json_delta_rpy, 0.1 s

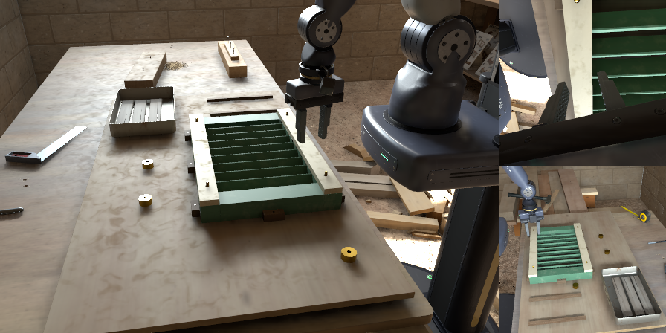R 309 8 126, 0 -1 -100, 96 26 -1, 42. Base. Camera 564 835 520, -13 -87 -48, -99 15 0

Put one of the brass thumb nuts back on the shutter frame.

{"arm": {"position": {"x": 0.8, "y": 23.2, "z": -0.4}, "rotation": {"roll": 0.1, "pitch": -0.1, "yaw": 3.7}}}
